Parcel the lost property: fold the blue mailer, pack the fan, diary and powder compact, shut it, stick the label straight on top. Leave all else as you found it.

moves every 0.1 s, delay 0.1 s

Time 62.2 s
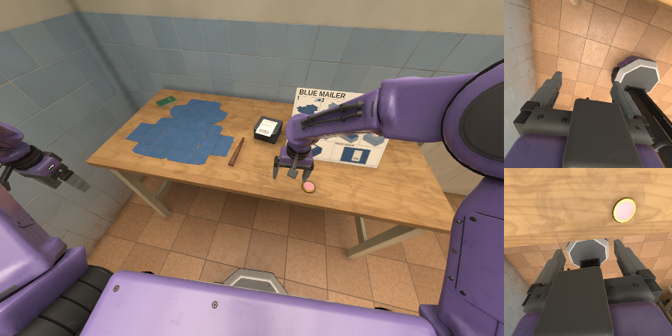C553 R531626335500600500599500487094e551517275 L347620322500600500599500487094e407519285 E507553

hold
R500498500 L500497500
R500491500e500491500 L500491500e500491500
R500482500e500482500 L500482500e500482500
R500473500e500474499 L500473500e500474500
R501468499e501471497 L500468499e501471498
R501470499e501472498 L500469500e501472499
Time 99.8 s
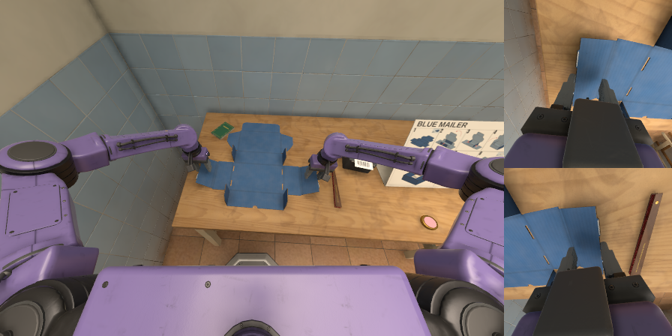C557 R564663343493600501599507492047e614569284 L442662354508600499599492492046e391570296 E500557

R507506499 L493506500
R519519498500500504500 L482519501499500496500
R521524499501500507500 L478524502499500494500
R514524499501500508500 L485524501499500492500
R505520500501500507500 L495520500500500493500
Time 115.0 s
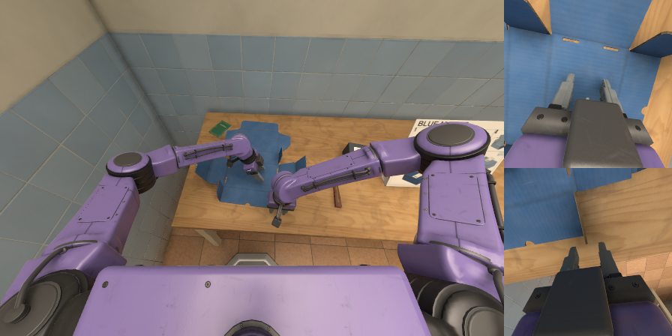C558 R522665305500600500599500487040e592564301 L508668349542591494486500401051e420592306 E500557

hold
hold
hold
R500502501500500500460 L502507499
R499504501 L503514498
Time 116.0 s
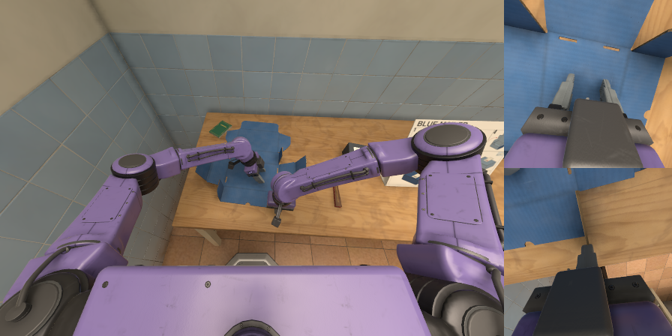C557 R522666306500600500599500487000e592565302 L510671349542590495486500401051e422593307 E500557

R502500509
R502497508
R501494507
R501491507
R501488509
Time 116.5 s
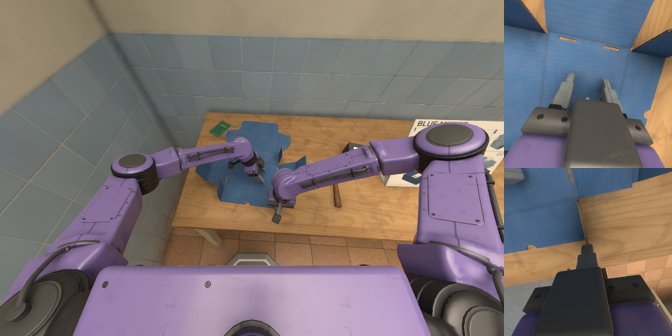C557 R523665308500600500599500487000e593564302 L509671349542591495487500401051e422593306 E500557

R502485512
R503484516e506492496
R503483520e505492496
R504485524e506494496
R504487528
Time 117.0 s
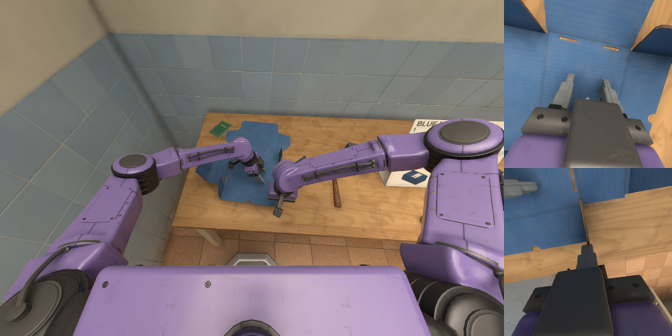C557 R523659312500600499599500487000e594561301 L510672349542591495487500401051e423593307 E500557

R504490530
R504493533
R503498533
R502502534e497506503
R502507532
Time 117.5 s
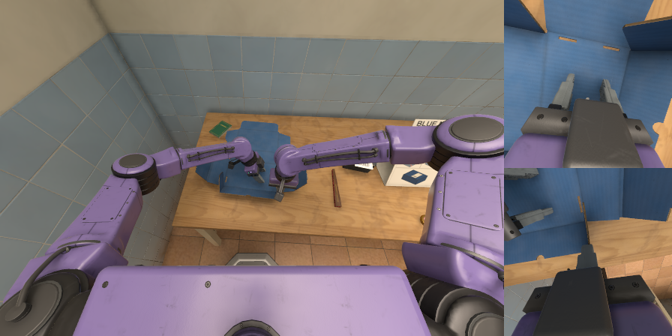C557 R524653322500600499599500487000e594558301 L509671349542591495487501401051e422593307 E500557

R502511529
R503511526
R504497525501500500500
R505482527502500500500
R507479540505500500500e500494499
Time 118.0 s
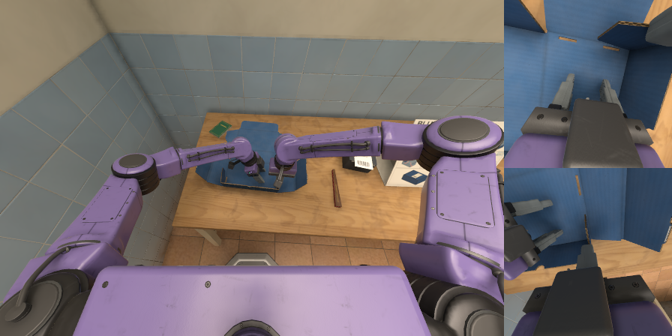C557 R525654333500600500599500487000e592560302 L510672349542591495487500401051e422593307 E500557

R509488552507500500500e495502503
R511499561508500499500e490510507
R511503566509500499500e485510509
R511503566509500499500e483513510
R510503566509500499500e481515510
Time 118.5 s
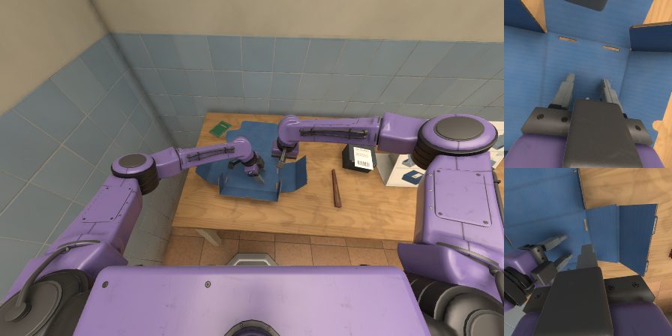C557 R528649354501600510599500487000e589561303 L509672349542591495487500401051e422593306 E500557

R510503566509500499500e478515510
R510505566510500499500e475519511
R509510562510500499500
R508519555509500499500
R506535537
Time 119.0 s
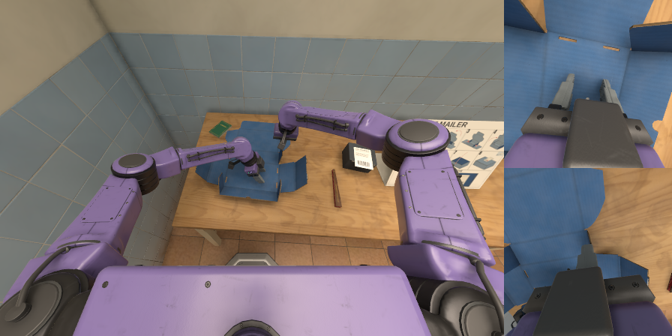C557 R533650381503597522599500486000e580568307 L510671349542591495487500401051e422593306 E500557

R503547519
R501540506
R500523502
hold
hold
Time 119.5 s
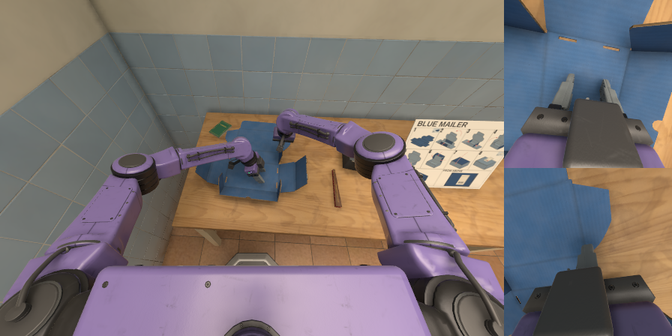C557 R534664390504596527599500486000e571578309 L510671349542591495487500401051e422593306 E500557

hold
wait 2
R501502502
R501503503
hold
R501503502
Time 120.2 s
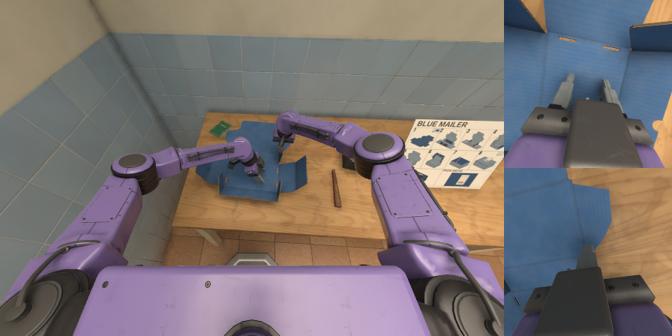C557 R534664391504596527599500487000e570578309 L509671349542591495487500401051e422593306 E500557

hold
hold
R500503499
R500505497e505502498
R500505494
R500503493
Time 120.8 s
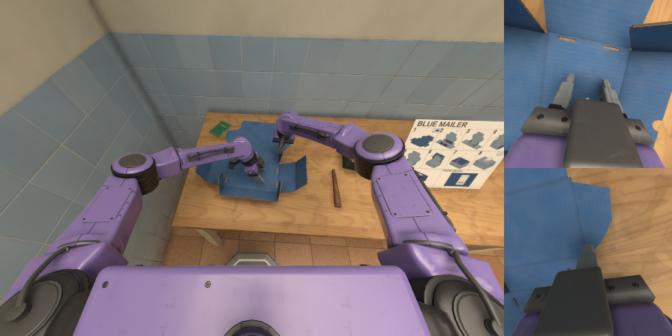C557 R534665390503596527599500487000e571579309 L510672349542591495487500401051e422593306 E500557

R500499494500500500500
R500496494
R499493492
R499490489
R498488487
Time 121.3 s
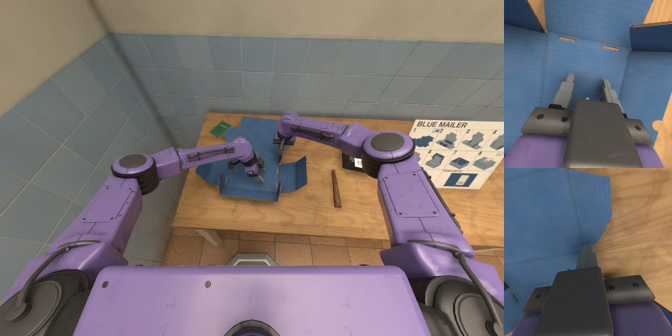C557 R534664387504596528599500487000e574577308 L510672348542591495487500401051e422593306 E500557

R499486486
R499485483
R498487479e517484494
R497489475500500500500e519485493
R496492472502500500500
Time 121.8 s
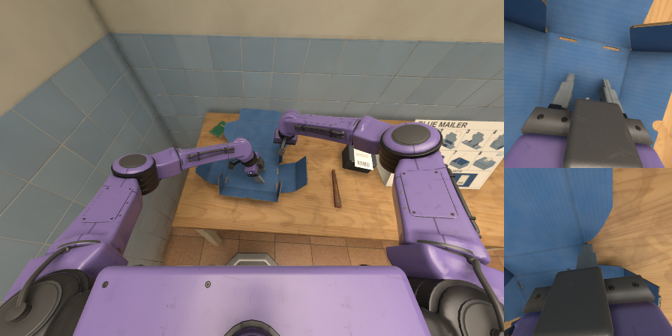C557 R533656381504596529599500487000e580569307 L510672348542591494486500401051e422593306 E500557

R494495471503500499500
R494499471503500499500
R493504471503500499500
R494507472503500499500e508495496
R495511474503500500500
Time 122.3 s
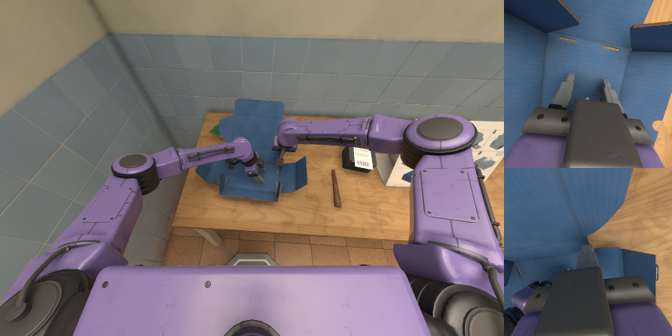C557 R531652369505593536599500487000e586562305 L510672349542591494486500401051e423593306 E500557

R497513477502500500500
R498514484
R499513491 L500507500
L491490501500500503500e491492501
R501509500 L480468503500500506500e481478502
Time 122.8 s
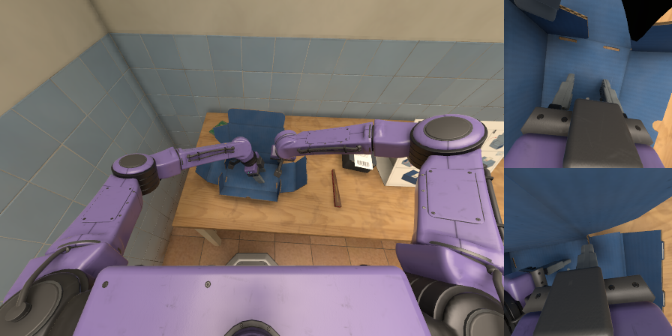C557 R529654361505592539599500486000e588561304 L509672349542591495486500401051e422593307 E500557

L470448504501499508500e473464503
L463442503501499510500e471458501
R502508502 L454454494501500515500e470459497
L445468486501500519500
L438480479502500523500
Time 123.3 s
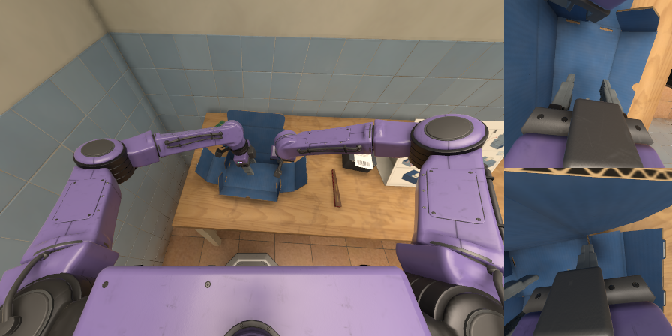C557 R529654361505592539599500487000e588561303 L495652348528596497487501401051e412580307 E500557

L434487477502500523500e471467488
L433496479502500519500e468479484
L435504483500500513500e463490479
L454506489499500507500
L475505495
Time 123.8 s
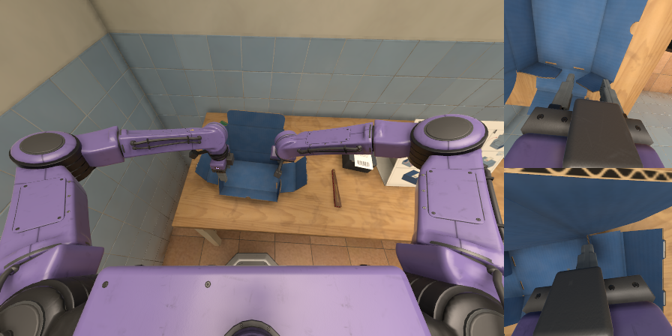C557 R529654361505592539599500487000e588561304 L467649339502600501487501401051e398568301 E500557

hold
hold
L501501502500500501500
hold
hold
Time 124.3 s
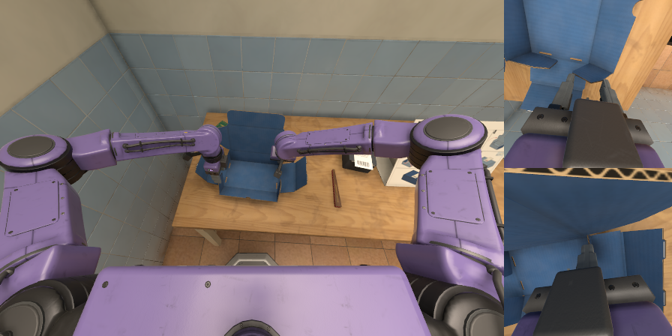C557 R528655360505592539599500487000e588561303 L463649338500600500487500401051e394568299 E500557

L501507502
L502512503
L502513505
L502509508
L502504514
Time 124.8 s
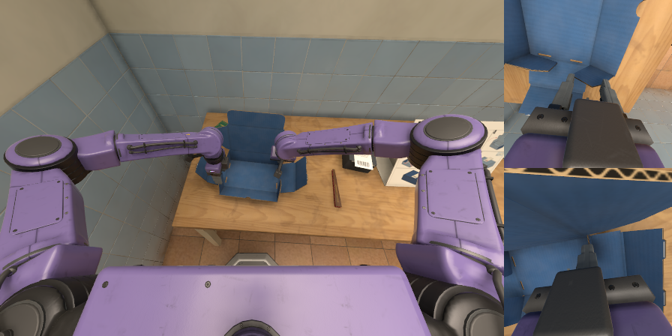C557 R529655360505592539599500487000e588561303 L464652338500600500487500401051e395569299 E500557

L503502522500501500500
L506503528e514506509
L507506531e518509510
L509509530e519509510
L508511528e518511509
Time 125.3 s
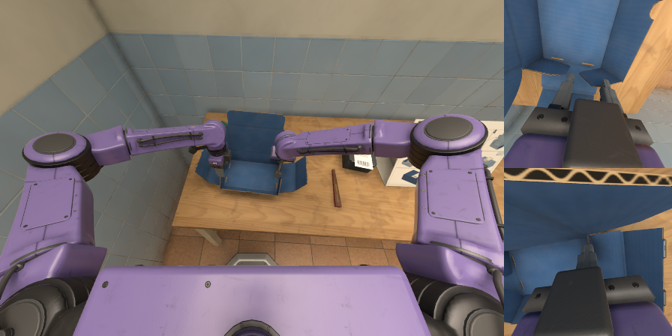C557 R529654361505592539599500487000e588561304 L466652348500600500486499401051e400570303 E500557

L506513525
L503514523
L502514517
R502504502499500501500 L501513510
R501485497496499505500
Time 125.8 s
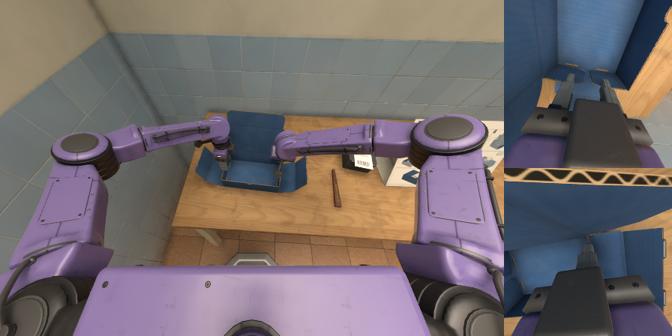C557 R528654361505592539599501487000e588561304 L468655356500600499486499401050e407574306 E500557

R503466489492498511500 L500510503
R517461478489497516500e549489468 L500510503
R533472469487497518500e563500455
R548489464487497518500e566513446 L500510502
R553497464487497517500e560518441
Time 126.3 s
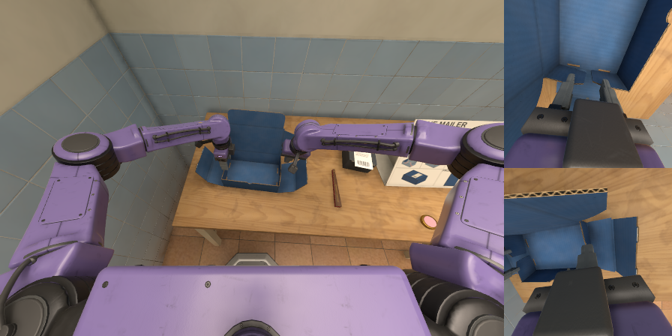C557 R535643352487595527598517489000e603558295 L468655357500600501486501401050e408574306 E500557

R555502463488497516500
R555504463488497516500
R551513465489497515500
R544524471490497513500
R529543481493498508500
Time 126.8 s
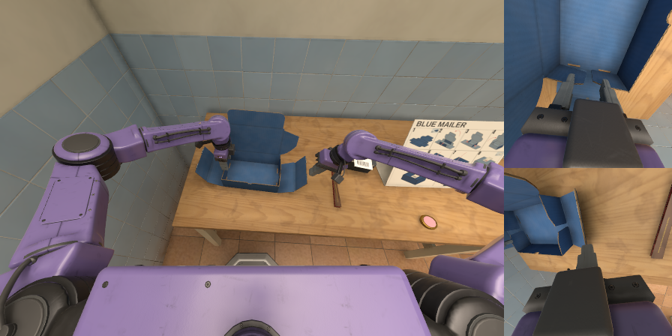C557 R558644336463592511592538489000e624566268 L468656357500600501487501401050e407574306 E500557

R515555492 L499510501
R504545499498500501500
R500525502
hold
hold
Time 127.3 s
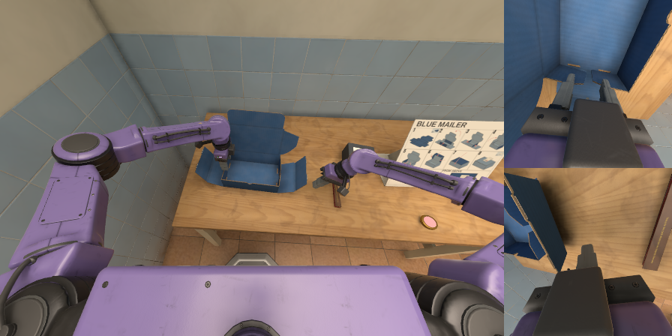C557 R563660331458590506590543488000e625571266 L468656357500600501487501401050e407574306 E500557

hold
L499510501498500500500
hold
R499501504
hold
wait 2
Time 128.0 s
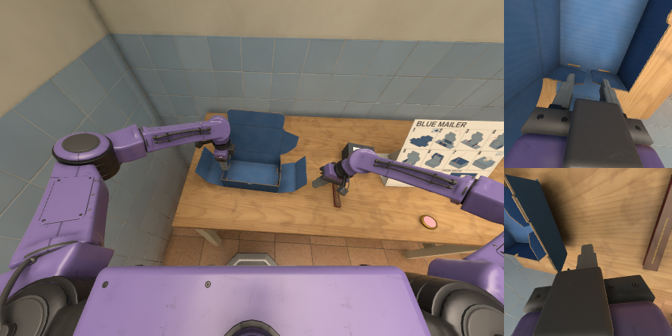C557 R563660332458591506590542488000e625571266 L468656357499600501487501401050e407574306 E500557

hold
R490509504499499500540 L499510502498500500490
R481515505499499500540e492505516
R477515505499499500540
R480509504 L499508501
R483502504
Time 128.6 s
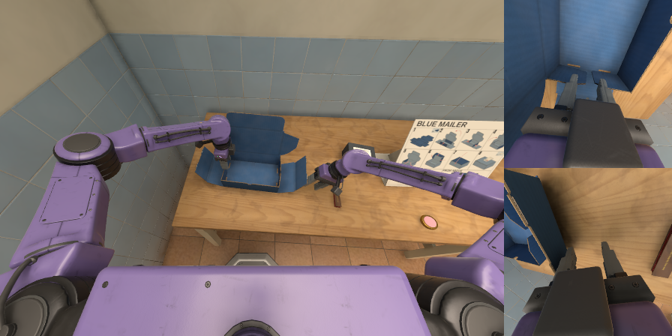C557 R558663332458591505590542488049e623572271 L468656357499600500487500401039e408574306 E500557

R483498504
R482490504
R480482504
R476479505
R470480506
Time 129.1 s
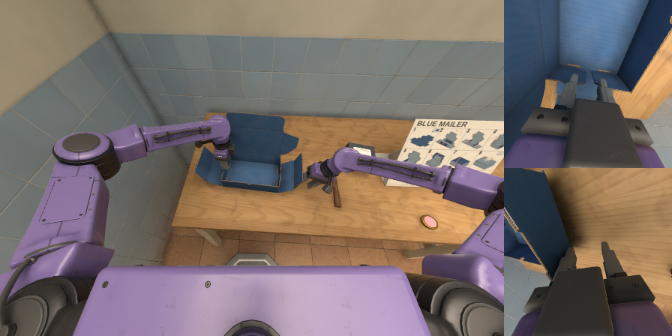C557 R551661334458591505590542488049e621570275 L468656357499600500487500401039e408574306 E500557

R465485507e488493518
R461489507e483495523
R458495507e481497525
R455499507
R454503507
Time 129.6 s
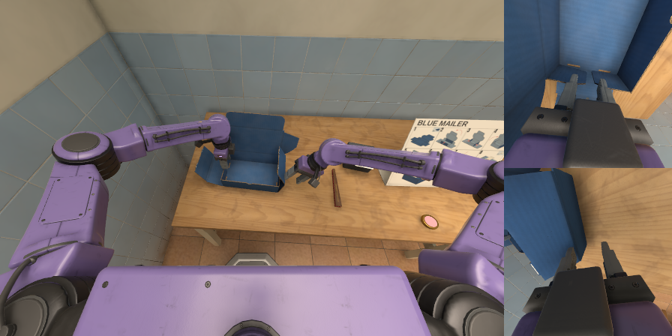C557 R536653336458591505590542488049e615566283 L468655357499600500487500401039e407574306 E500557

R458504507500500500500
R473501505500500497500
R492500503498500494500
R508504499493499489500
R514512498486499486500e480497515
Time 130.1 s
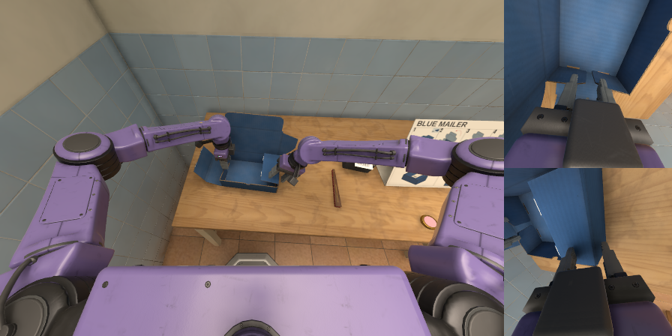C557 R522654337461592505591540488049e605564293 L468656357499600500487500401039e408574306 E500557

R512521497481498484500e470504522
R506526497478498484500e462512526
R501527497478497485500e459516525
R503533495479497485500
R502531496480496487500 L500508500
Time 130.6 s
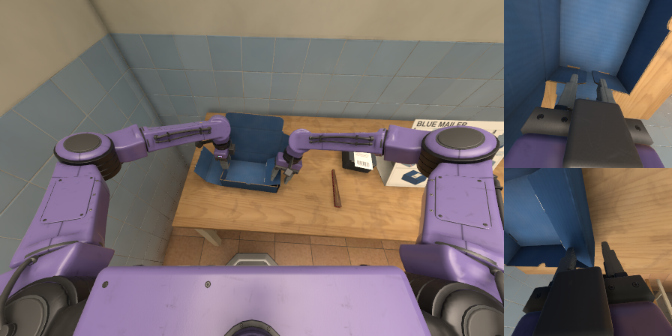C557 R526660336480596481597517484050e594566302 L468656357500600501487501401039e408574306 E500557

R502523497482496489500
R502517498487497493500
R502510499493498496500
R502505500
hold
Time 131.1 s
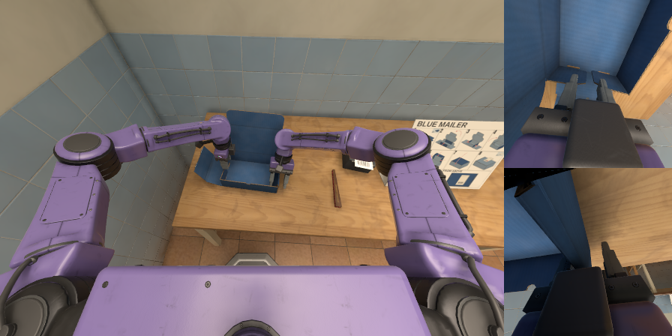C557 R526668335493591458599501486050e579574307 L468656357499600501487501401039e408574306 E500557

hold
hold
hold
R503502501499500499461
L499508500
